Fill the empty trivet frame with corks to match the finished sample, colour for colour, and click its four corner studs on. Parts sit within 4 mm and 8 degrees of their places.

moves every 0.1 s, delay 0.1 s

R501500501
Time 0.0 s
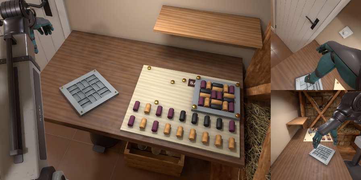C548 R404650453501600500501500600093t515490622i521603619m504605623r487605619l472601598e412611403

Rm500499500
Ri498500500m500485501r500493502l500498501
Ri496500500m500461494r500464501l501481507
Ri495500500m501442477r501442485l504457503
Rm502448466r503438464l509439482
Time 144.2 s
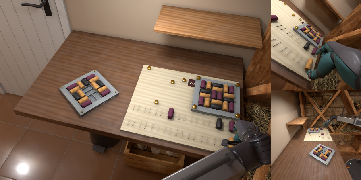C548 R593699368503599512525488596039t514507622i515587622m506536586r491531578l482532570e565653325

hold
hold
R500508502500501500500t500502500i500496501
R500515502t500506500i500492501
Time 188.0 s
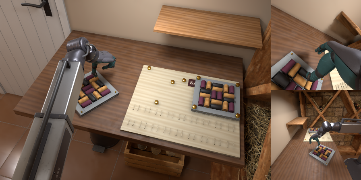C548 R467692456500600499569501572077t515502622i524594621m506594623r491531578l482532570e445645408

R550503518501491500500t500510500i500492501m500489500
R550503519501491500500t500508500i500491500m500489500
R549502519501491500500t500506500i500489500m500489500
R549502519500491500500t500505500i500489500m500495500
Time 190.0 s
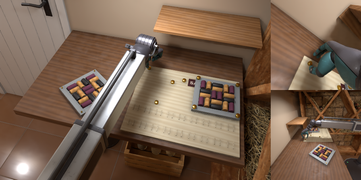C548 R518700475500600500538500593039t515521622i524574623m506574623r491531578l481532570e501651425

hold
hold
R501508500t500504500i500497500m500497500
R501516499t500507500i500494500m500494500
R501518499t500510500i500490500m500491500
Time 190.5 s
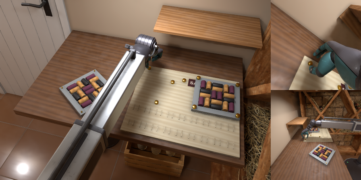C548 R518701475500600500538500593038t515521622i524574623m506574623r491531578l481532570e501652425

R501514500t500511500i500489499m500489500
R500509500t500511500i500489499m500489500
R500505500t500503499i500498500m500499500l501500500
Rt501507497i499497500m500498499r500499496l501499497
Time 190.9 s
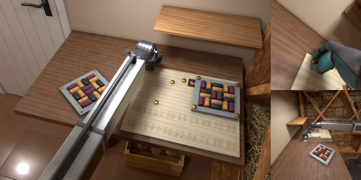C548 R518707475500600500538500593014t515533622i524562622m506562623r491531578l481532570e501657425

Rt501512495i498494499m499496497l502499496
R500502501i499493498m499494497r500499496
Rt501512496i499492498m500493498r500499496l502500496
Ri499492498m500494498r500499496l502500496
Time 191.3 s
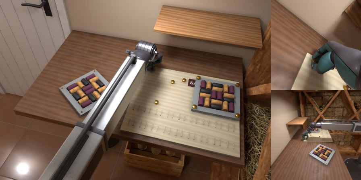C548 R518707475500600500538500593011t515535621i523561623m506561622r491531575l482531567e501658425

Rr500499496
Rm500495498r500499496l501499496
R500500500
R500491500r500499496l500499496
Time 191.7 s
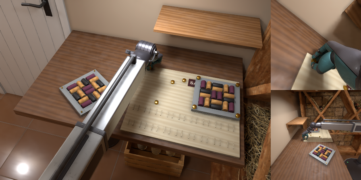C548 R518707475500600500538500593010t515535621i524560622m506560622r492529571l484531561e501658425

R499480499r500499496
R492472493
R484472485r500500496l500501499
R475480475499499500500
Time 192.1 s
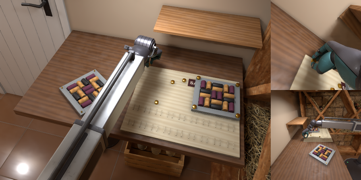C548 R517700473500600500538500593010t515535621i524560622m506560622r492528567l483530558e500651423

R469487469
R466495466
R465499465r500501497l501500500
R465500465
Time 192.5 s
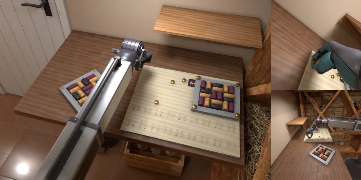C548 R503694459500600500537500593010t515535621i524560622m506560622r492528565l483531557e489646411

R464500465
R465502465500499500500
R466504467
R470507470
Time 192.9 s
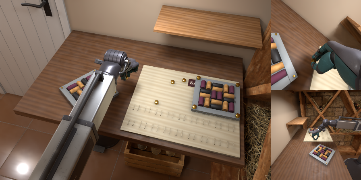C548 R488695444501600501536499593010t515535621i524560622m506560622r492529564l483531556e475647395

R475511475
R484513484
R492512492
R497508498
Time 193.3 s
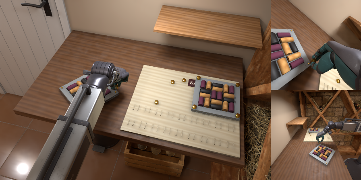C548 R479699435500600501536499593010t515535621i524560622m506560622r492529564l483531556e466650384

hold
hold
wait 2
R500500500
R500502500
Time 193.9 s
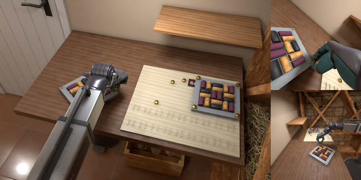C548 R478700434500600500536500593010t515535621i524560622m506560622r492529564l483531556e465652383

R499504499
R499506499
R499505500
R500505501
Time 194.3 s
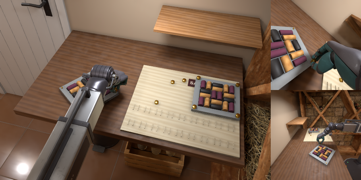C548 R478702434500600500536500593010t515535621i524560622m506560622r492529564l483531556e465653383

R501505500
R501505500i498491498m500496499
R500505500
R500505501
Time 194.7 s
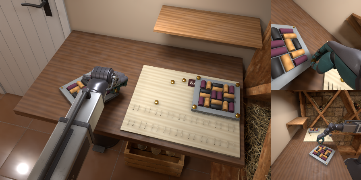C548 R478704434500600500536500593010t515535621i523560622m506560622r492529564l483531556e465655383

R500505501
R500505501
R500503500t502509497i499494498m499496498
Rt502508498i499495499m500497499
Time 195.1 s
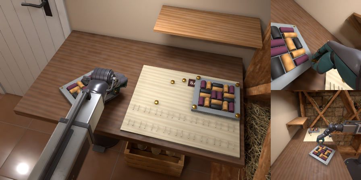C548 R478706434500600500536500593010t514535621i523559622m506560622r492529564l483531556e465656383

Rt502509497i499494498
Rt503510496i499493498m500496498
Rt502508497i499494498m500496498r500500499
R501501500t500503499i500498499m500499499
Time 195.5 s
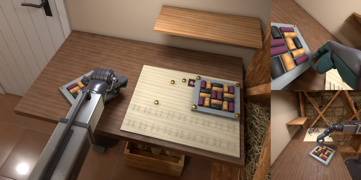C548 R478706434500600500536500593010t515535621i524560622m506561622r492529564l483531556e464656383

R501500501t500499500i499500500m500501500r499500500
R500499501r499500500
Rt500499500i499500500m500501500r500500499
R500500500t500499500i500501500m500501500r500500499
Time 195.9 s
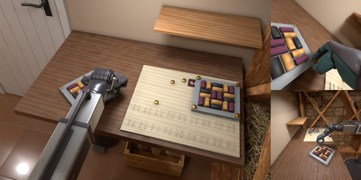C548 R478705434500600500536500593013t515534621i523562623m506562622r492529565l483531556e465656383

Rt500497500i500503500m500503500
Rt500493500i500508500m500508500r500500503l500499503
R501499500t500490501i500511500m500511500r500501507l499500508
R500493500t500490501r500501505l500500507
